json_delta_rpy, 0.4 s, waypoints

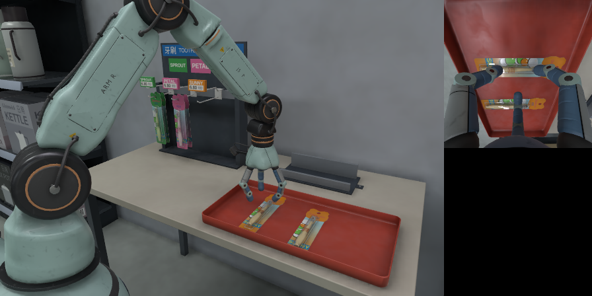R 425 -190 67, 1 0 -100, 87 -50 1, 61, tips 0 -38 147, 33 19 146, -34 20 146. Base. Camera -281 -535 493, 78 53 -34, 55 -83 -3

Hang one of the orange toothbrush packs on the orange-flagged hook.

{"arm": {"position": {"x": 0.2, "y": 0.0, "z": -36.4}, "rotation": {"roll": -0.5, "pitch": 0.1, "yaw": 0.0}, "grip": 0.33, "thumb": {"thumb_x": 0.0, "thumb_y": 9.8, "thumb_z": 0.0}, "index": {"index_x": -6.3, "index_y": -3.2, "index_z": 0.0}, "middle": {"middle_x": 6.3, "middle_y": -3.2, "middle_z": 0.0}}}
